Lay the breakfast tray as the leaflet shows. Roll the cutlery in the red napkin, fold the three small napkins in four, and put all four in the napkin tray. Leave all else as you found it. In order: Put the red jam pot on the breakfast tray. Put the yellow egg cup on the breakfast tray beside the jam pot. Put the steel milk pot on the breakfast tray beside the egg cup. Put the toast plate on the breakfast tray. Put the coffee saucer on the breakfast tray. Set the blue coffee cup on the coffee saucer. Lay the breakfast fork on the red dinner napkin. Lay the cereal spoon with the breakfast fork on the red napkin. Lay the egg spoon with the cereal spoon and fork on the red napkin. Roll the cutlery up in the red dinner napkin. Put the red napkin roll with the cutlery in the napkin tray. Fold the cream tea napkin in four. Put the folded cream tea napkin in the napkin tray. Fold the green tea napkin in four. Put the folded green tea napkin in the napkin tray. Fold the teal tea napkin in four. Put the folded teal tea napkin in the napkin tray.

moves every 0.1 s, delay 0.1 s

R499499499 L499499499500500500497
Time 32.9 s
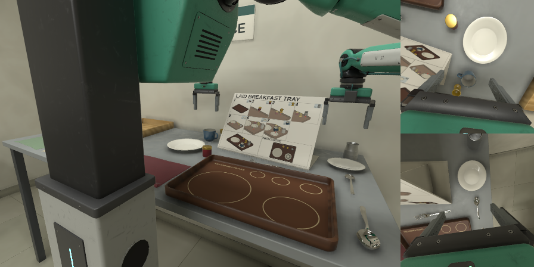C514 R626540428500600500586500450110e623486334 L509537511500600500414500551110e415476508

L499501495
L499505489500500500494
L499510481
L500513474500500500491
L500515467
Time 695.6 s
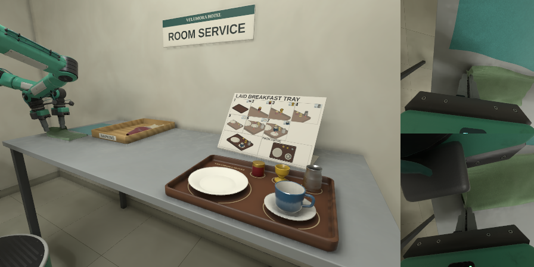C514 R270576556510599512590496456002e343488508 L282576577503600492590494456003e192495579

R512484493501500502500 L512484494502500503500
R513484492501500502500 L513484493501500504500
R514485493501500503500 L514485492501500504500
R514486493502500504500 L513486492502500504500
R516487492502500504500 L515486492502500504500
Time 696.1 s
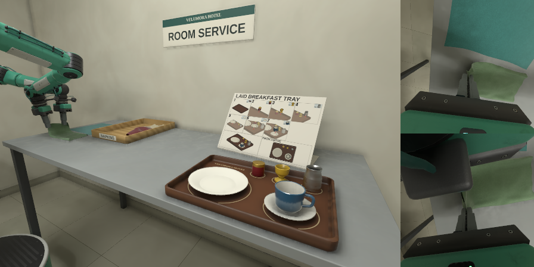C514 R277568553506599514590501456002e353483503 L289569574497600495590501456003e200493580

R517487491502500504500 L516487491502500504500
R518489490502500504500 L517488491502500504500
R517490490502500504500 L517490491503500504500
R518491490502500505500 L517491491503500505500
R518493491502500506500 L518493491503500506500
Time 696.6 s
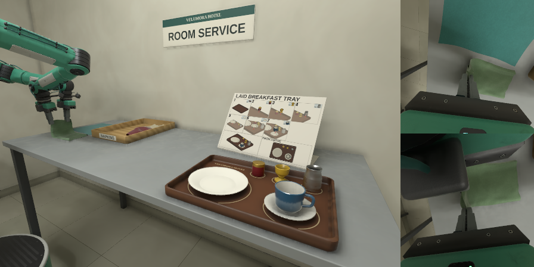C514 R286562548497598519590511457002e366480495 L298563570488599500590510457003e213491579

R519495490503500506500 L519494490503500506500
R519497490503500506500 L518497490503500506500
R518499490503500505500 L517499491503500505500
R516501491503500505500 L516501491502500505500
R515504491502500505500 L515504492502500505500
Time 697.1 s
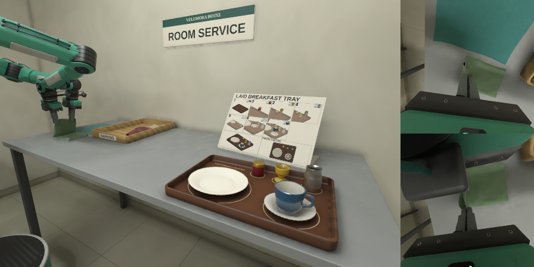C514 R295561544489597523588521458002e378479482 L307561566479598504588521457003e228490575

R516506492502500505500 L515506492502500505500
R515508492502500505500 L515507492503500504500
R514508492502500505500 L514507492503501504500
R513508492502500504500 L512508493502501504500
R512508493502500504500 L511508493502500504500
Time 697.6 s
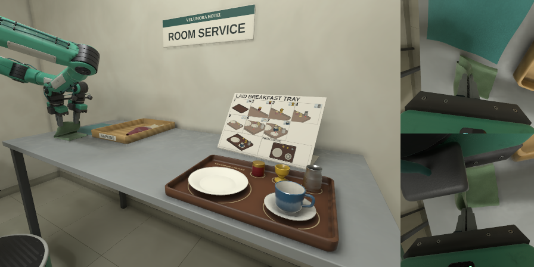C514 R304565540480594527586530458002e385481470 L315565562471595508586530458003e242491568

R510509494502500503500 L510509494502500503500
R510510495502501503500 L509510495502500503500
R509510495502500503500 L508510495501500503500
R508510495502500503500 L508510495501500503500
R508510495502500503500 L508510495502500502500
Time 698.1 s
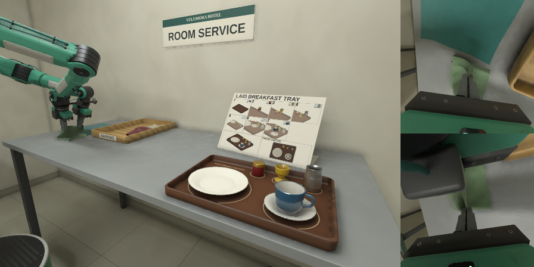C514 R309570537474592530584537460002e388483462 L320571559465593511584536459003e251493560

R509510495501500503500 L508509495502500502500
R508509495501500502500 L507508496501500502500
R507508495 L506507496501500502500
R506507496501500501500 L506507496
R506506497 L505507496
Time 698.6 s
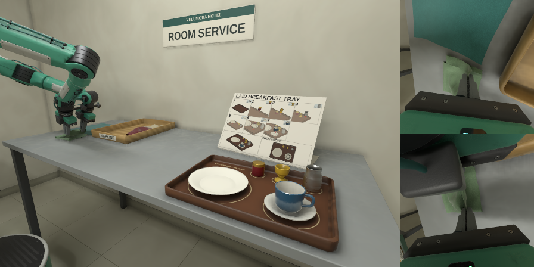C514 R314575535471590532582540460002e389485457 L325576557461591513582541460003e258495552

R506507496500500501500 L505507496501500501500
R506507496500500501500 L506506496
R506506496501500501500 L506506496
R505505496501500501500 L505506497500500501500
R502503498 L503503498
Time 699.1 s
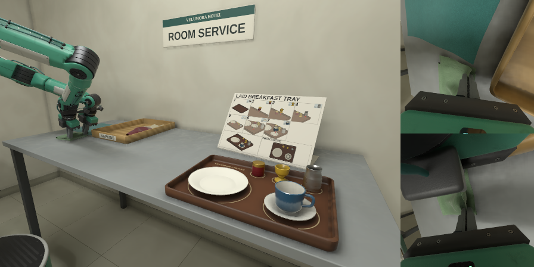C514 R318579533469589533582542461002e390485454 L329580555460591514582542460003e264496545

R500501499
hold
hold
hold
L498499499
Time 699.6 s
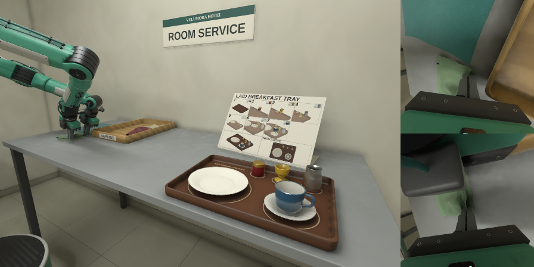C514 R318580533469589533581543461002e390485454 L329580555459590513581543460003e265496544

R498499500
hold
hold
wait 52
R498499499500500500513 L498499500501500500512
hold
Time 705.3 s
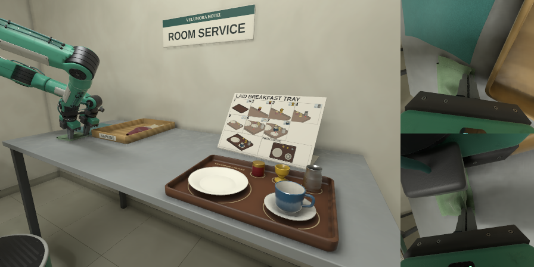C514 R318580533469589533581543461002e390486454 L329580555459590514581543460003e265496544

hold
R499499500
hold
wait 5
L497498500
hold
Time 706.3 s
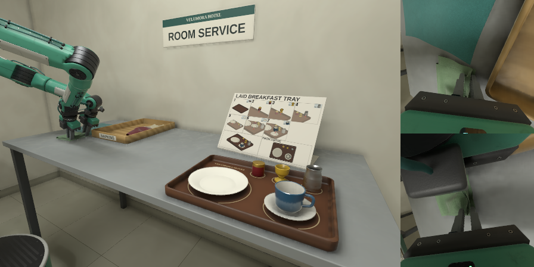C514 R318580533469589533581543461015e390486454 L329580555459590514581543461015e264496544

hold
hold
R501494498 L500494498
R503489497 L502489498
R503487497 L503487498
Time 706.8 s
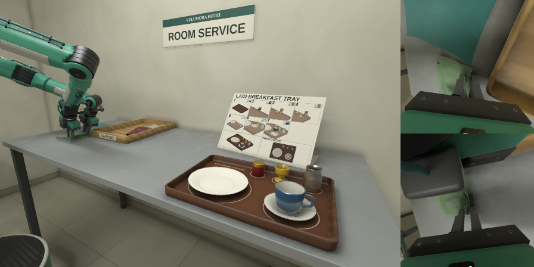C514 R319578532469589533581543461015e391484453 L330578554459590514581543461015e264495545

R502488497 L503487499499500499500
R500486498499500498500e502489504 L501485500499500497500
R499485499498500495503 L499485502498500495503
R496485499497500493500 L498485504497500494500
R495486499496500493500 L498485504497500493500
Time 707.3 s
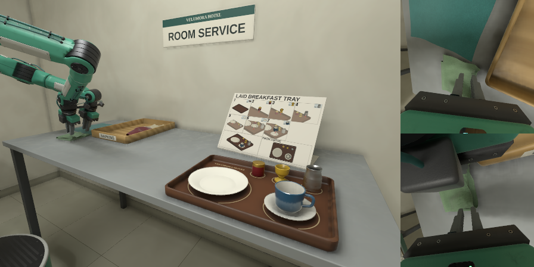C514 R320571531474592530584537460018e392479454 L331571555465593512584537459018e261492551

R495487498497500494500 L498486503497500494500
R497489498498500495500 L498489502497500495500
R498494498 L498493501
hold
R499499500
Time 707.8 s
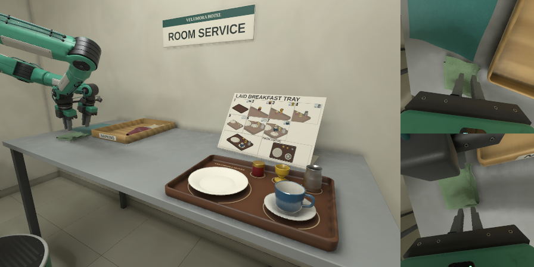C514 R319567531480594527586530458018e392477457 L330567556471595508586529458018e256491557

hold
hold
R498499500
R497499500
hold
R498499500
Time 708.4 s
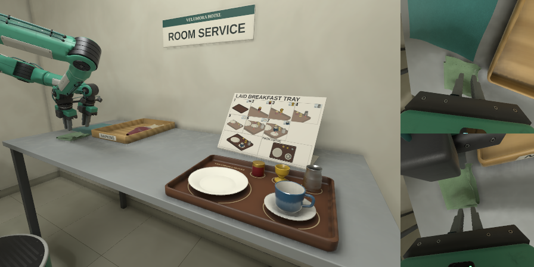C514 R318567531480594527586530459018e392477458 L330567556471595508586530458018e256491557

hold
hold
R492500502499500497503 L493500503499500497503
R484500504497499495507 L487500508498499495507
R475500507496499492500 L479500514497499492500
R470500509496499490505 L475499517496499490505
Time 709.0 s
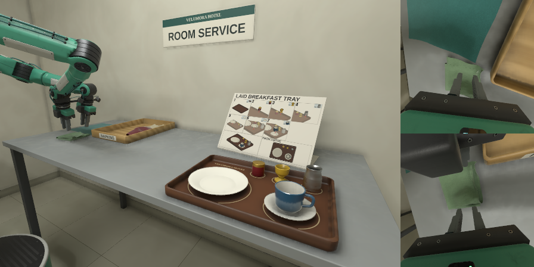C514 R313567533486596524588523458025e388479466 L326567559477597506588523458025e248491563

R468500509495499490500 L473500518495499490500
R469500508495499490503 L474500517495498490503
R474500507496499491500 L478499515496498491500
R477500505497499492500 L481499513497499492500
R483500504498499494500 L486499509497500494500
